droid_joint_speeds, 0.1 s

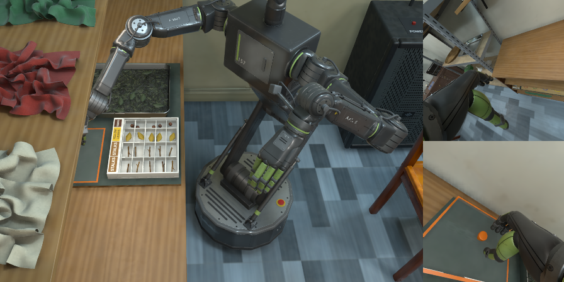R joints 93 22 -121 52 -110 62 -91, 685 -293 73, 1 -1 -100, 69 -73 2, 47, tips 15 16 124, 21 78 126, 4 78 125, -13 78 122, -28 81 109. L joints 114 72 -77 101 86 -92 29, 462 376 384, 0 0 -100, -100 0 0, 96, tips 15 12 123, 21 -106 124, 4 -106 125, -13 -107 122, -28 -104 102. Torso joints 446. Base. Camera 1019 697 1231, -47 -44 -77, -72 69 5

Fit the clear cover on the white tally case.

[-0.28, -0.27, 0.06, -0.61, 0.08, -0.17, -0.23, 0.51, 0.000, 0.000, 0.000, 0.000, 0.000, 0.000, 0.000, 0.000, 0.000, 0.000, 0.000, 0.000, 0.000, 0.000, 0.000, 0.00, 0.00, 0.00, 0.01, 0.00, 0.00, 0.00, 0.00, 0.000, 0.000, 0.000, 0.000, 0.000, 0.000, 0.000, 0.000, 0.000, 0.000, 0.000, 0.000, 0.000, 0.000, 0.000, 0.000, 0.000, 0.000, 0.00]
